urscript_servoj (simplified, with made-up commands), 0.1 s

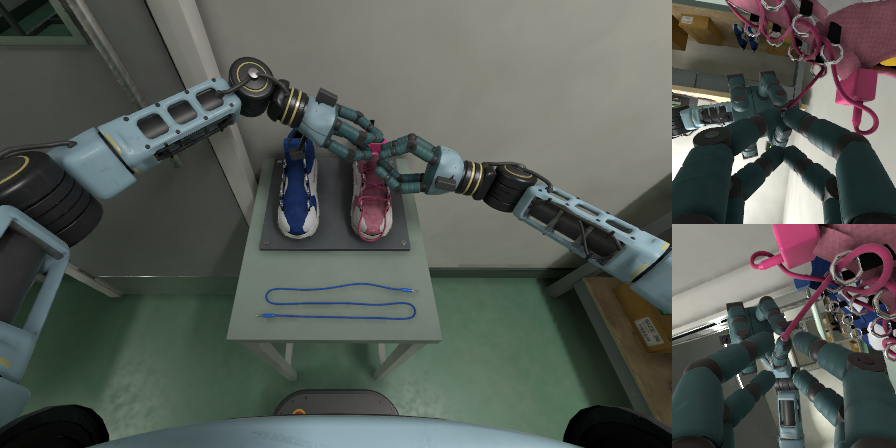R joints 45 56 -62 95 -9 42 -89, 534 -91 1005, 26 96 6, -31 14 -94, 14, tips 19 -15 131, 19 15 131, -19 16 131, -19 -15 131. L joints 78 27 -80 75 -48 52 34, 557 -63 1023, -4 -89 -45, 99 3 -14, 0, tips 19 7 131, 19 -9 131, -19 -6 132, -19 6 132. Torso joints 681. Base. Head 0 55. Camera 142 -1 1371, 56 0 -83, 0 -100 0
right: servoj([0.7850, 0.9818, -1.0835, 1.6532, -0.1608, 0.7379, -1.5454])
right: rq_move(224)
right: set_thumb([0.019, -0.015, 0.131])
right: set_index([0.019, 0.015, 0.131])
right: set_middle([-0.019, 0.016, 0.131])
right: set_ring([-0.019, -0.015, 0.131])
left: servoj([1.3681, 0.4785, -1.3905, 1.3170, -0.8386, 0.9120, 0.5983])
left: rq_move(255)
left: set_thumb([0.019, 0.007, 0.131])
left: set_index([0.019, -0.009, 0.131])
left: set_middle([-0.019, -0.006, 0.132])
left: set_ring([-0.019, 0.006, 0.132])
set_torso([0.681])
set_base([0.000, 0.000, 0.0000])
set_head([0.0012, 0.9592])

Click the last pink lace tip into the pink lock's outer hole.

right: servoj([0.7860, 0.9770, -1.0848, 1.6475, -0.1622, 0.7388, -1.5459])
right: rq_move(246)
right: set_thumb([0.019, -0.010, 0.131])
right: set_index([0.019, 0.010, 0.131])
right: set_middle([-0.019, 0.011, 0.131])
right: set_ring([-0.019, -0.010, 0.131])
left: set_thumb([0.019, 0.003, 0.129])
left: set_index([0.019, -0.002, 0.129])
left: set_middle([-0.019, 0.000, 0.129])
left: set_ring([-0.019, 0.000, 0.129])
set_base([0.000, 0.000, 0.0003])
